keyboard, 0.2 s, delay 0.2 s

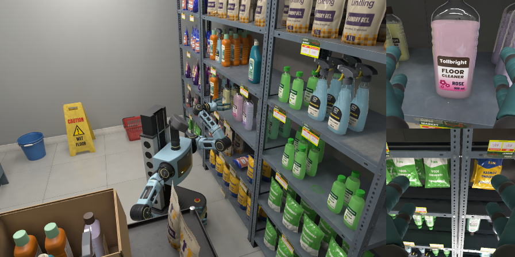R 11 1341 1314, 98 0 22, -22 0 98, 89, tips 18 -53 131, 19 52 131, -19 53 131, -19 -53 131. L 204 775 1875, 91 0 42, 42 0 -91, 109, tips 19 63 131, 19 -63 131, -19 -63 131, -19 63 131. Camera 1772, -2 46 89, 100 4 0

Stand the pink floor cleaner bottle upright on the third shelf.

esc
